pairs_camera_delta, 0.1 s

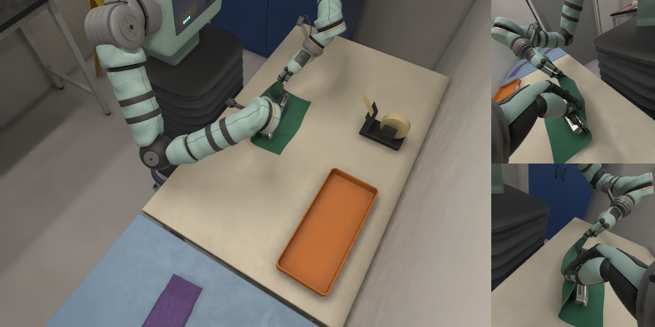R 24 -142 1024, -34 26 90, 58 -70 42, 0, tips 13 40 104, 18 47 105, 3 41 106. L 118 -267 1095, -32 31 89, 53 -73 44, 0, tips 12 -52 99, 19 -49 105, 5 -27 99. Base. Camera 883, -1 -52 -85

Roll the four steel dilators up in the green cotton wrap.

R: position x=+14 y=+8 z=-5 rotation rx=+2.5 ry=-3.3 rz=+2.4 thumb thumb_x=+6 thumb_y=+37 thumb_z=-28 index index_x=-2 index_y=-25 index_z=-15 middle middle_x=+3 middle_y=-15 middle_z=-10 | L: position x=+14 y=+8 z=-5 rotation rx=+2.0 ry=-3.0 rz=+1.8 thumb thumb_x=+7 thumb_y=-24 thumb_z=-19 index index_x=-3 index_y=+26 index_z=-14 middle middle_x=+0 middle_y=+3 middle_z=-2
